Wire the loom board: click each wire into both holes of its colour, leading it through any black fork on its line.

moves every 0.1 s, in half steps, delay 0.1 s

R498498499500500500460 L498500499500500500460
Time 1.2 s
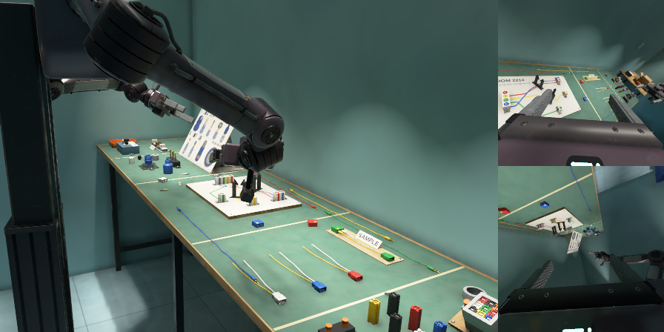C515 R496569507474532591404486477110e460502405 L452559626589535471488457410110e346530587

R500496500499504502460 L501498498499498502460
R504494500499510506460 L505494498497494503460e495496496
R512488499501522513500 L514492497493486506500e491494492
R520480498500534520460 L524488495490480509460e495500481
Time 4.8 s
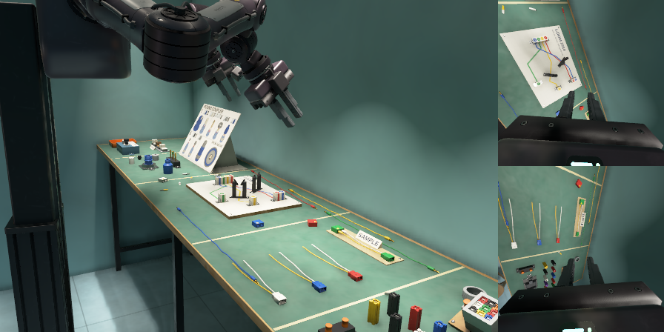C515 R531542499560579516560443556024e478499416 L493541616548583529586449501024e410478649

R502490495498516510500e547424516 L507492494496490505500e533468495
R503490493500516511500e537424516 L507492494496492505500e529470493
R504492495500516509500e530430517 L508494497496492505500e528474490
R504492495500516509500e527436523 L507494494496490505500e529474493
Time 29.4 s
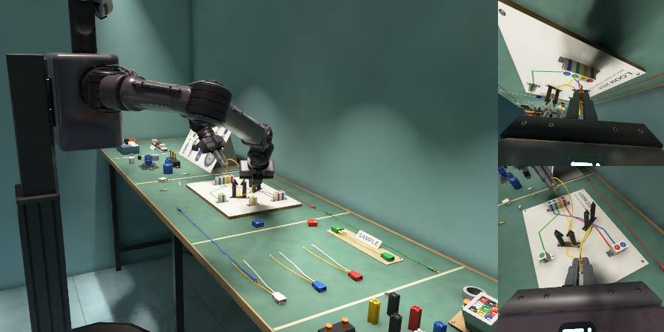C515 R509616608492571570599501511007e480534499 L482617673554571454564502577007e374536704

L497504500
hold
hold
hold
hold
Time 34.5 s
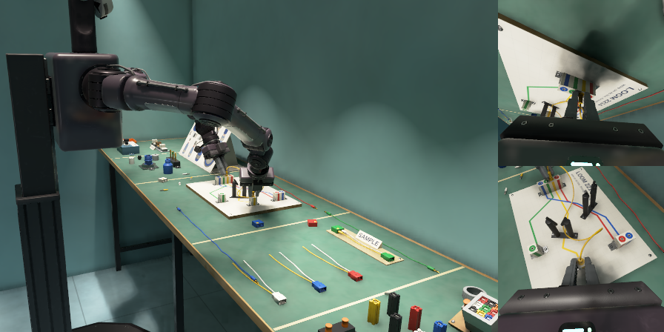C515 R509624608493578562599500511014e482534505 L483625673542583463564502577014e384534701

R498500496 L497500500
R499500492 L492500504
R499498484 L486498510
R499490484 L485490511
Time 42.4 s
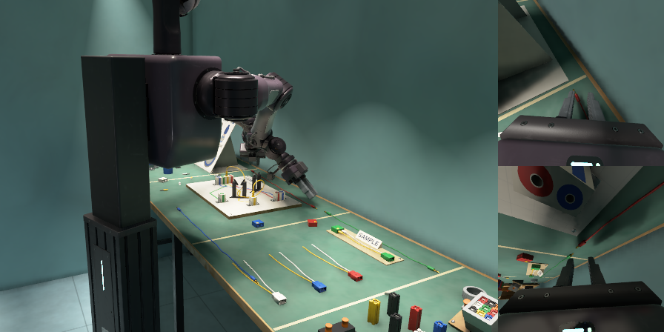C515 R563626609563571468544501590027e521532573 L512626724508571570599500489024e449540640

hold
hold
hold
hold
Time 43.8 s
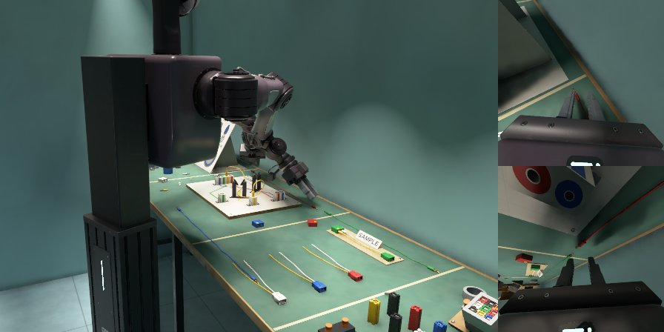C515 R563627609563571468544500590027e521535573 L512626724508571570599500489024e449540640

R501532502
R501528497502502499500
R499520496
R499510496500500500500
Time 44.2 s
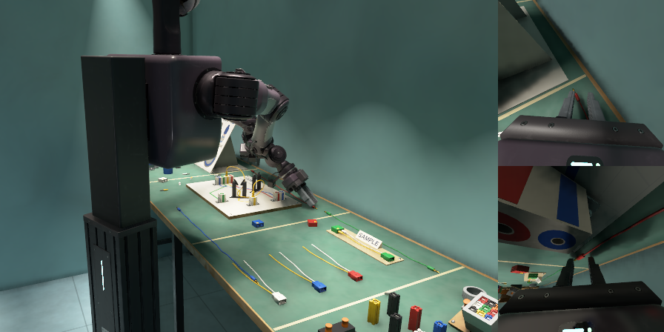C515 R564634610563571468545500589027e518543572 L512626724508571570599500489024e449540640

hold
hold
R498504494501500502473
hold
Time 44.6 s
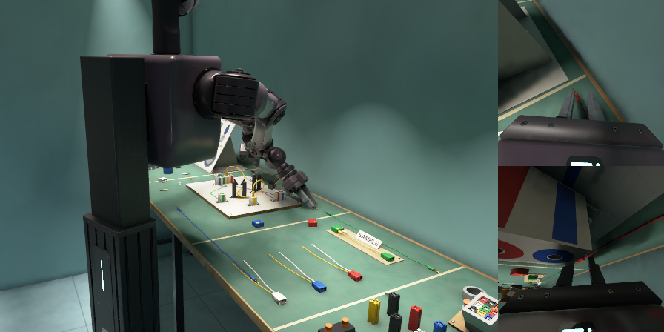C515 R564635610564570468545500589027e518544572 L512626724508571570599500489024e449540640

hold
hold
hold
hold
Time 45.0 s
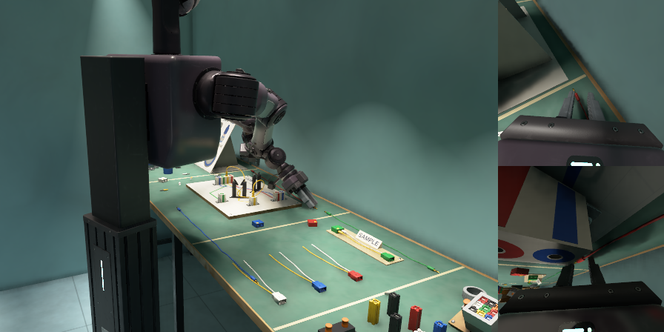C515 R563635610563570468545500589014e518544572 L512626723508571570599500489024e449540640

hold
hold
hold
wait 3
R502498496502500503500
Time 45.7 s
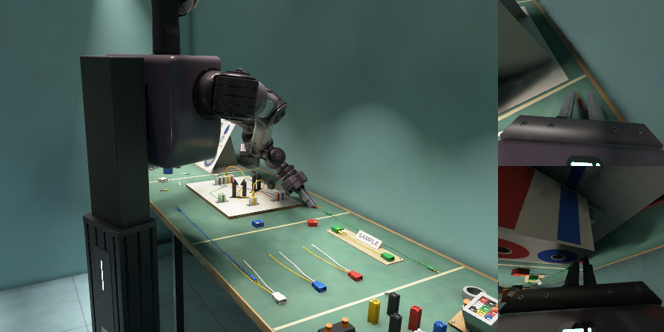C515 R563635610563570468545500589007e518544572 L512626723508571570599500489024e449540640

R502492499506502505500
R499482503512506514500
R493474507519510524500
R492476510525512529500
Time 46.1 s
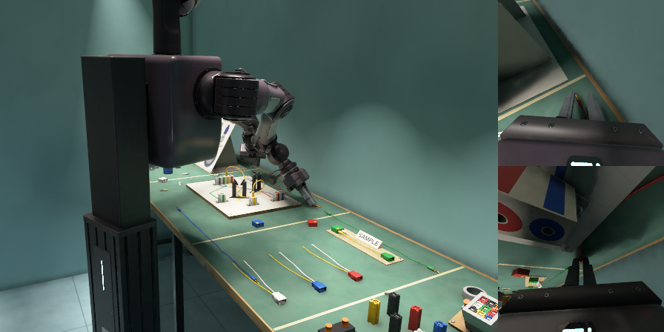C515 R563632612554579472549497587007e527535570 L512626724508571570599500489024e449540640

R491482511526512531500
R493488507519510524500
R495492503513508515500
R496496501
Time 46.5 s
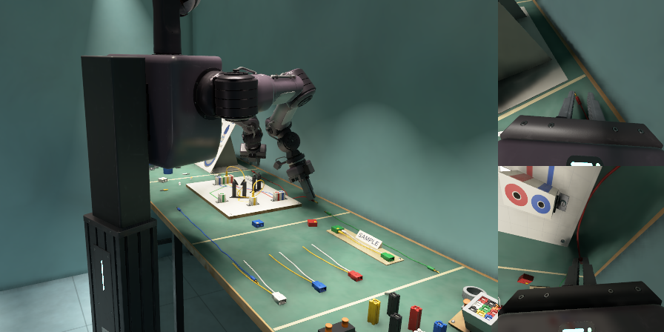C515 R562629614538591481557494582007e538528564 L512626723508571570599500489024e449540640

hold
hold
hold
L494510499
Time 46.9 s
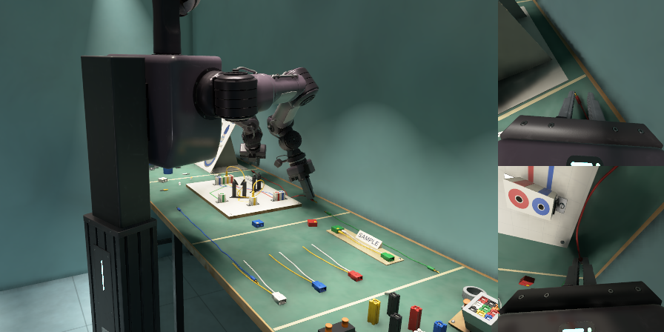C515 R561629615537591482557493582007e539527564 L512626724508571570599500489024e449540640

L492524503
L494532502
L497530499
L496524498
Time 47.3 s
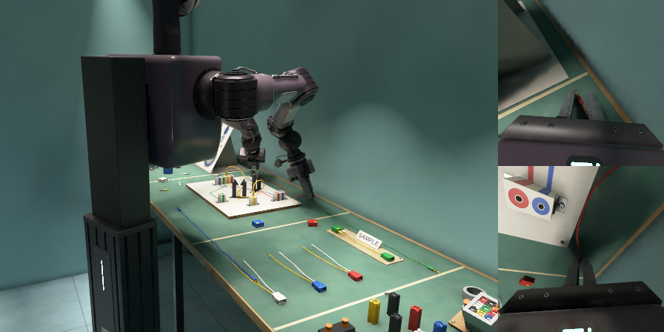C515 R561629614537591482557493582007e539527564 L512632725508571570599500489024e451544638

L497516495500500500500
hold
L495500493
hold
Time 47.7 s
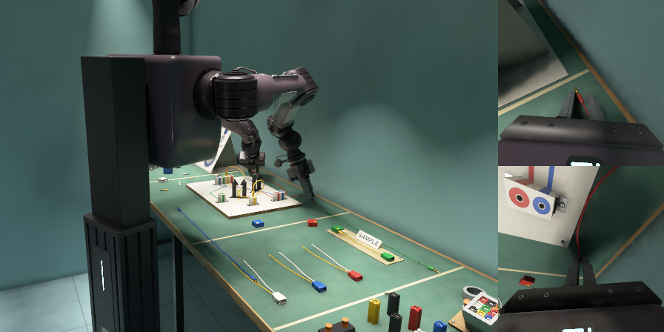C515 R561629614537591482557493582007e539528564 L512635725508571570599500489024e453549635

L495500493500500500476
hold
hold
R499498498
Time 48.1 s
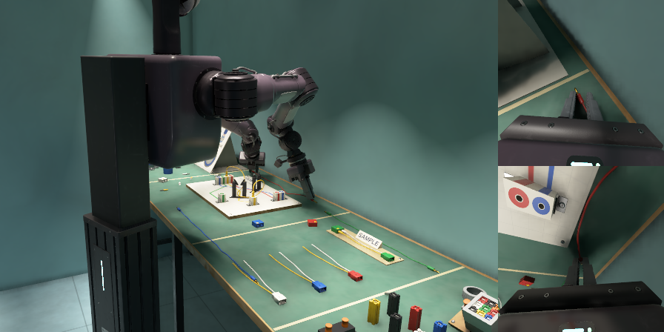C515 R561629614537591482557493582007e538528564 L512635725508570571599500489008e453549635

hold
hold
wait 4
R501496497 L494494495497500499500
R501492497 L494484495496498498500
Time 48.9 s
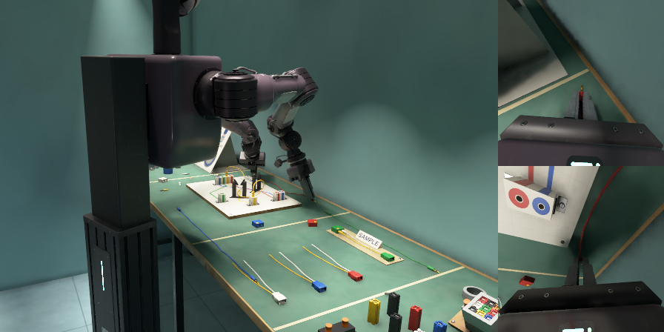C515 R561629614537591482557493582007e538528564 L512635725508571570599500489007e452549636

R500480493 L492458491493494497500
R498464487 L489432484489490495500
R501440480 L481410469480482489500
R502424472e517438476 L475402457473476485500
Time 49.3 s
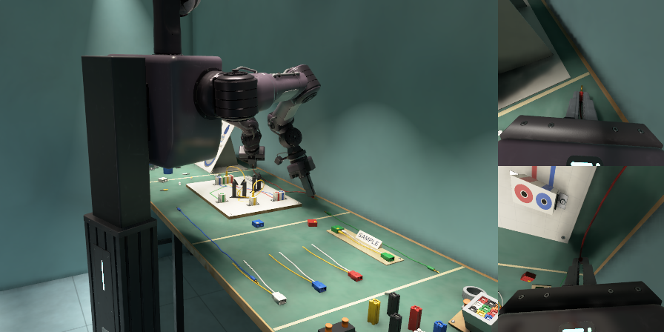C515 R561623613537591482557493582007e542522561 L510625723507575566600496495007e445537643

R503412466e512426475 L471400447467470484500
R502408464e506420469 L469406441463468482500
R502412464502502503500e509430464 L468412437460466481500
R504418463503502505500e523450452 L467418435459466480500e468474510
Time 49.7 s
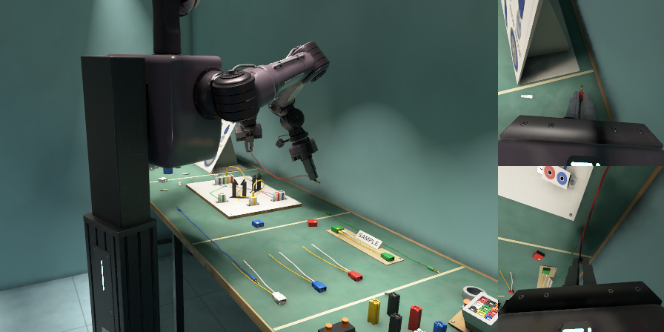C515 R562606607537591482557493582007e544508555 L505606714505587549598485516007e437526647

R503436462509504513500 L468436425460466481500e462478509
R503456459515510521500 L465454417460466481500e452474509
R504472456522512528500 L464468408460466481500e437472507
R501482456526514531500 L460478404459466480500e429474506
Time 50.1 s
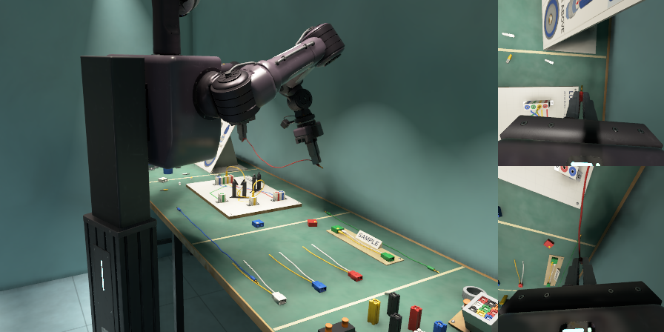C515 R563591599525596489562493578007e556498534 L497591696511597521585480548007e421518650

R500484454527514532500 L459484402459466480500e421478501
R499482457528514534500 L460484404460466481500e417484496
R500482458529514536500 L462484400460466481500e415498493
R499484460529516536500 L466484397462468480500e410516489
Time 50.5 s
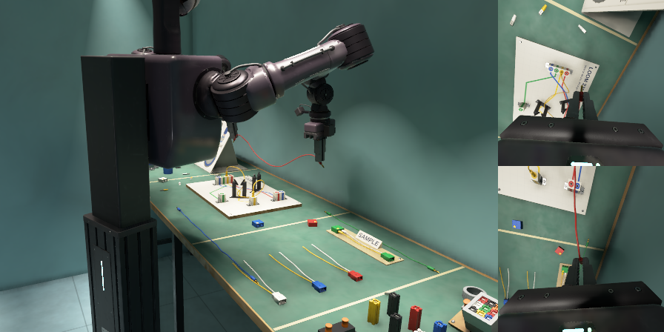C515 R563588590503600507570493571007e564501513 L489588678522598500569485570007e406514650

R492490467528516534500 L471488398466472482500e418526486
R487494475527514532500 L479494403471478486500
R487498485521510524500 L488498426479486490500
R492500491514508517500 L494500453488492494500
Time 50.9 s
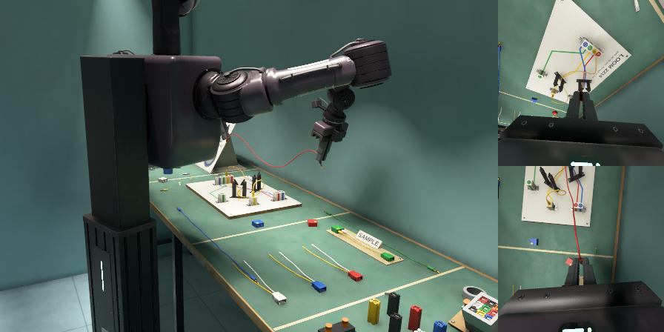C515 R561586583478592531580498560007e567513486 L483585655537591481550498586007e385520646

R495500496 L497500478
L497500492497498499500
hold
hold
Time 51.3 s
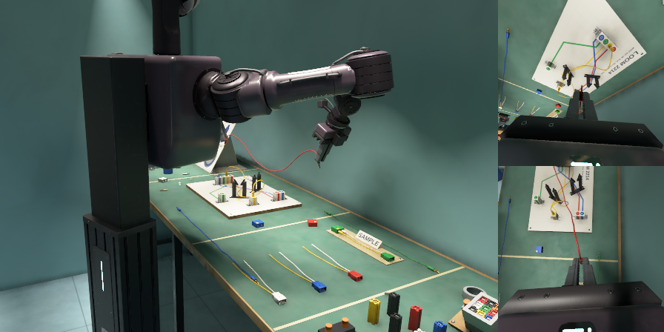C515 R560586582474590536581500558007e566514483 L482585650539590479548500588007e383521646

hold
hold
R497500499 L500500500
hold
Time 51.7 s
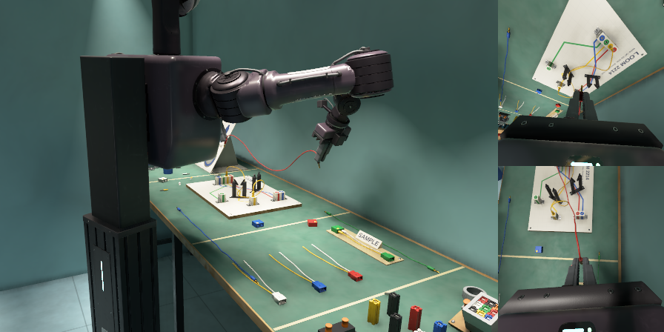C515 R560586582474590536581500558007e566514483 L482585650539589478548500588007e383521646

R497500499
L499500498
hold
hold
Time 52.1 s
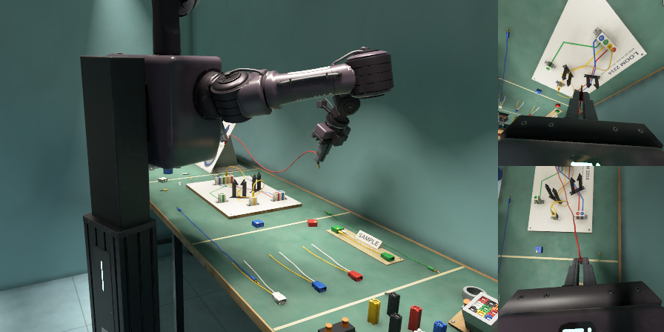C515 R560586582474590536581500558007e566514483 L482586651539589479548500588007e383521646

hold
B497504497
B491514491
B483526484
B477537477
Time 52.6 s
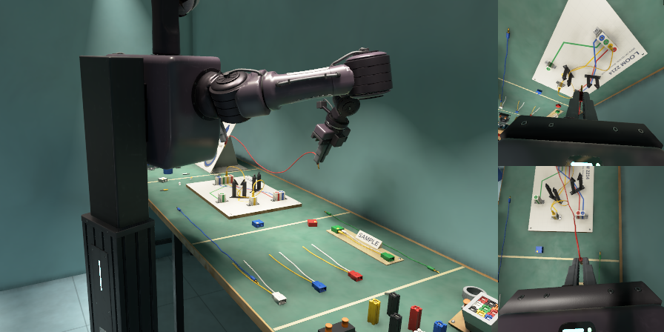C515 R558587581474590536582501557007e558514481 L482586650538590478549501587007e379521648

B472545472
B469549470
B469550470
B471547471
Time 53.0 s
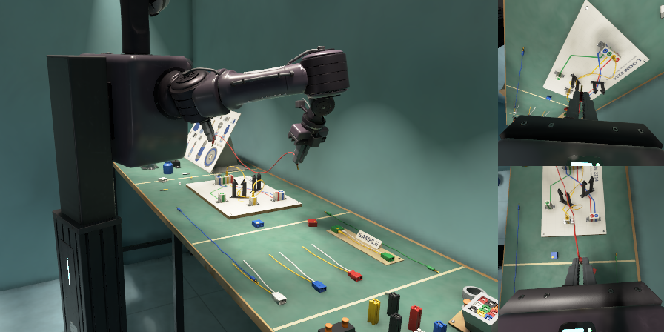C515 R537586575478590538587500549007e529514475 L467585651537589475557500582007e366521658

B475540474
B481530480
B488519488
R504502496501500501500 B495508495
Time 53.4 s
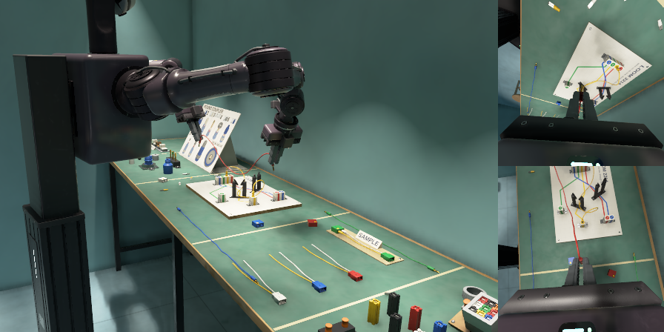C515 R521586572481590539590500543007e510514473 L456586652535589472562500578007e358521665

B499508495
B500518490
B498533482
B497545476
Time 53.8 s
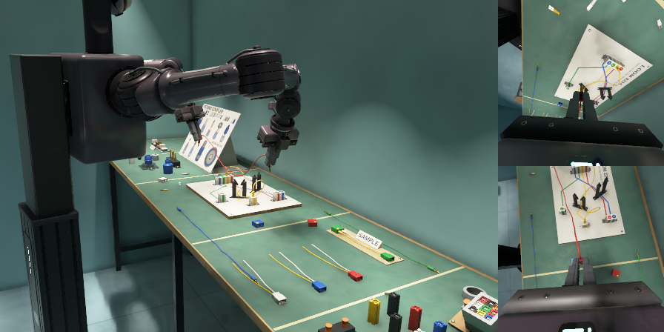C515 R520587571481589541591501541007e502514475 L458586654533590472564500576007e357521672

B497553473
B497556472
B497554472
B498548474
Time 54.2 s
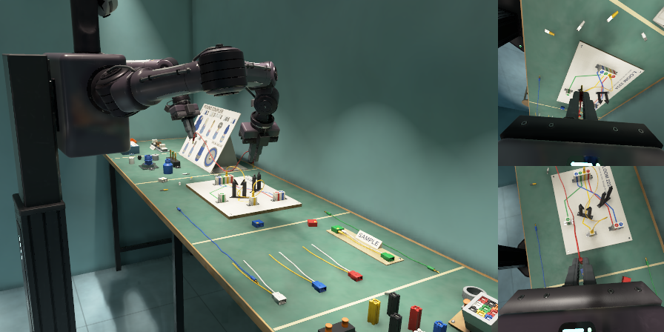C515 R504586580486590541594500533007e481514484 L449586668532589468570500571007e353521693

B498539478
B498527485
B499513492
hold
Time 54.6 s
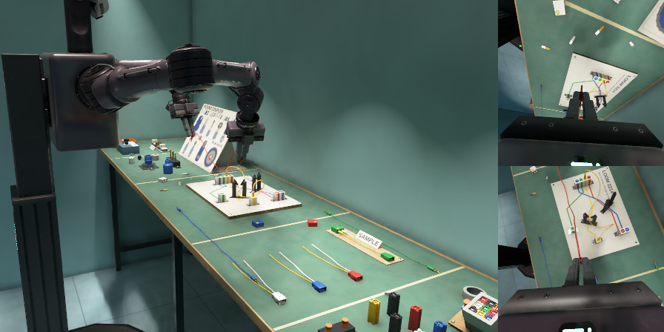C515 R497586586488590542596500527007e469515489 L447586676530589466575500567007e352521705

hold
hold
R497498500
hold
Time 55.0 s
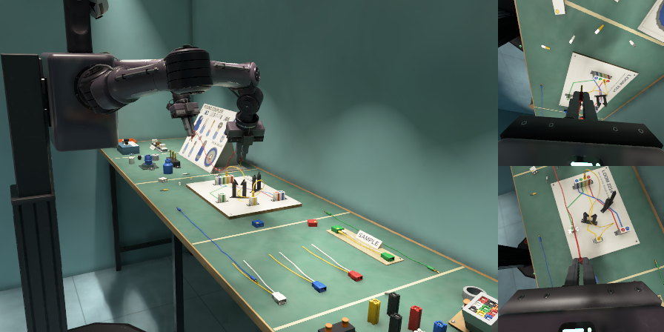C515 R498586584488590543596501527007e470515489 L448586674529590467575500566007e353521704

hold
hold
hold
hold
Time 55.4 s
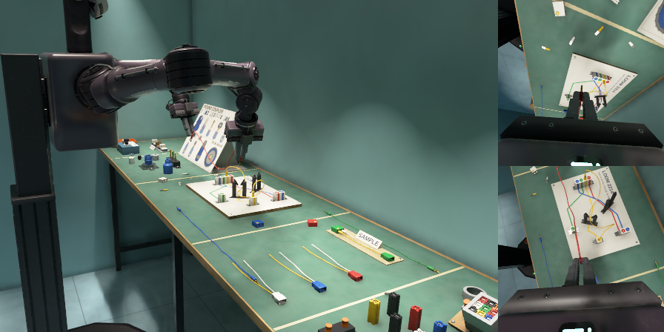C515 R497586585488590542596500527007e470514489 L447586675530589466575500567007e352521704

hold
hold
hold
hold
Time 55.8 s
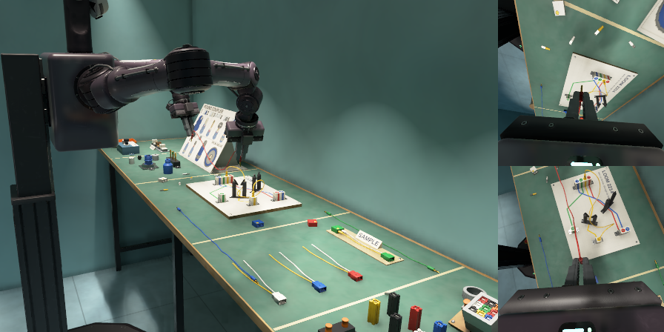C515 R497586585488590543596500527007e470514489 L448586675530589467575500567007e352521704

hold
R514500508500498500500 L509500504500498500500
R535500520500496500500 L522500511500496500500
R560502536500494500500 L541502522500494500500
R584502548500492500500 L555502530500490500500
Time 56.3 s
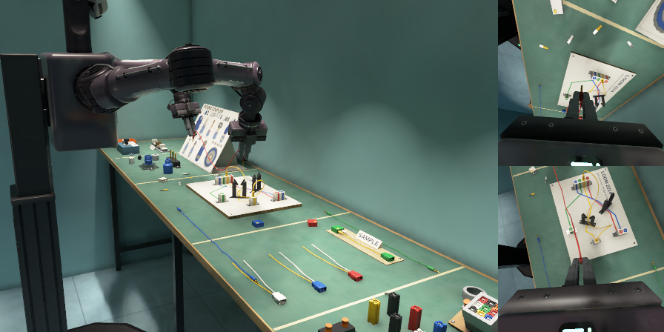C515 R503586588487590542596501529007e474513497 L451586677530589467573500568007e357521704

R596502554500490500500e540480610 L564502534500488500500
R598504555501488498500 L564504534501488498500
R593506552500490497500 L560508533501490498500
R584512548500492497500 L557512531501492498500
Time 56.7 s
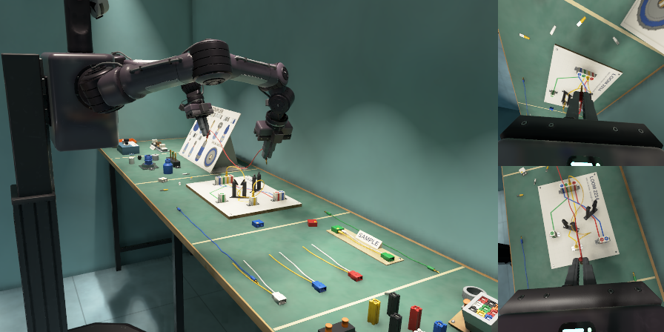C515 R525588600482590541593501537007e481510522 L466587684533589470567501574007e369520703

R565524539 L549524528501494498500
R546536528501498498500 L539536525
R535542520 L532542520
R530544517 L527542517e546510484
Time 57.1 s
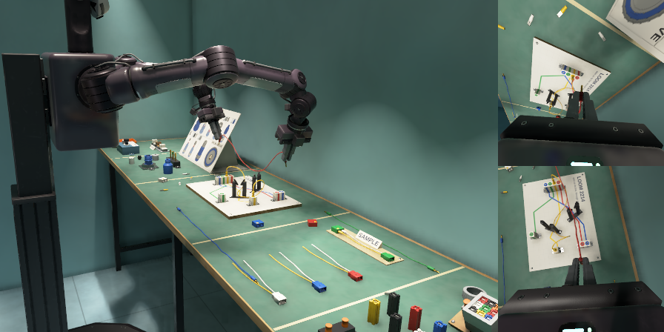C515 R538594608481590540591501540007e483517543 L477594691534589471565500576007e379522700

R524546515 L524544515
R516546512 L521544512
R505546506501502498500 L510548503498500499500
R493546503504504501500 L501546491497504498500
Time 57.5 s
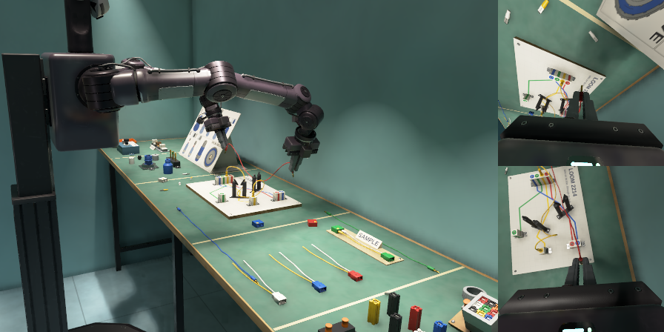C515 R544605612482590540591500540007e481527553 L482604694534589471565500576007e385526698

R478536504512512504500 L501532474492514494500
R466522510518518506500 L505516459485522490500
R461504516521522508500 L508504447480528486500
R459496523525524510500 L512496442479532485500
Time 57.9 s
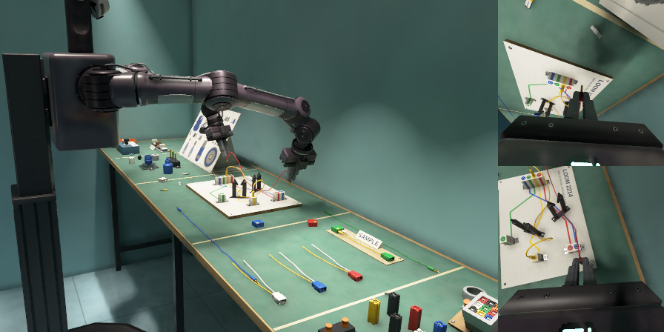C515 R539612615484585551595500531007e484531539 L483611688534584459574503567007e387531697

R461494526526524509500 L512496445479532485500
R467500523524522507500e495536435 L510502451480528486500
R474510516518516506500e494532461 L506514465485520490500
R483522510510510503500e497528488 L501526478490512493500
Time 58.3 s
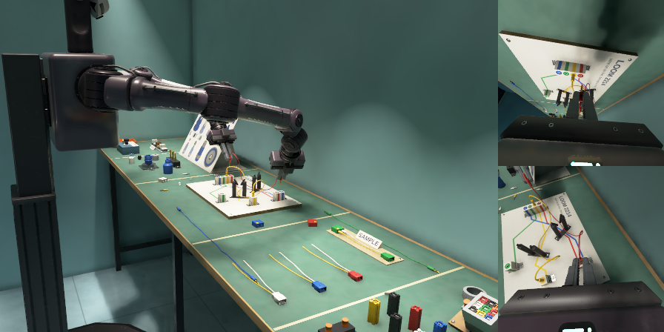C515 R532612620489573567599502514007e483538523 L486611677531573439587503548007e394534694

R489528505504504501500 L500528490495506497500
R494524501 L498524496
R497512500 L497512498
R497504498500500500500 L496504499
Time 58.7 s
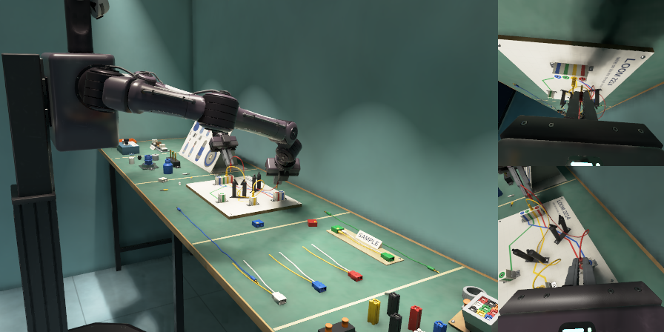C515 R531617621491571570599502511007e483542522 L487617675530570436590502545007e396537692

R497500498
hold
hold
hold
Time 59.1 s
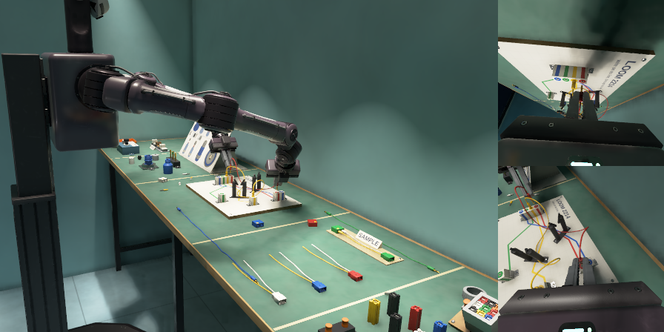C515 R531618621491571570599502511007e483542522 L487617675530571436589502545007e396538692

hold
hold
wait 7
L497502498
R497502498 L497506498500502500500
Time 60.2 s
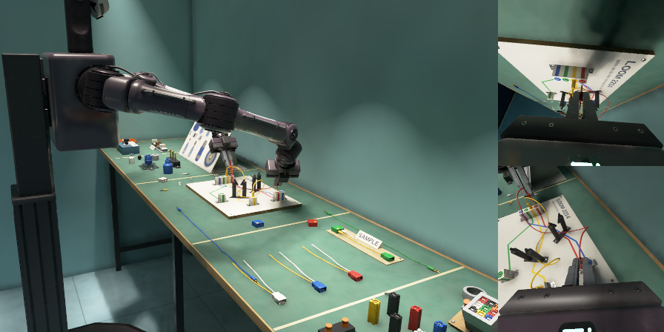C515 R531618621491571570599502511007e483542522 L487617675530571436589502545007e396538692

R497506498 L497508498
R498510499 L497508498
R498508499 L497508498
R496506499 L497508498
